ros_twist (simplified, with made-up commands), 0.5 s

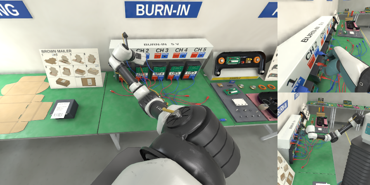R 493 -581 243, 45 -45 -77, -71 -71 0, 2, tips 16 34 124, 16 57 125, 6 45 63, -10 43 56, -22 42 51. Base. Head -49 49. Camera 54 -64 688, 42 -49 -76, -75 -66 2

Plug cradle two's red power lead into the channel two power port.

twist: {linear: {x: 0.009, y: -0.005, z: -0.001}, angular: {x: 0.04, y: 0.04, z: -0.12}}
gripper: {position: 0.000}
thumb: {thumb_x: 0.000, thumb_y: 0.000, thumb_z: 0.000}
index: {index_x: 0.000, index_y: 0.000, index_z: 0.000}
middle: {middle_x: 0.000, middle_y: 0.000, middle_z: 0.000}
ring: {ring_x: 0.000, ring_y: 0.000, ring_z: 0.003}
little: {little_x: 0.000, little_y: 0.000, little_z: 0.000}
cmd_vel: {linear: {x: 0.000, y: 0.000}, angular: {z: 0.000}}
head: {pan: 0.00, tilt: 0.00}
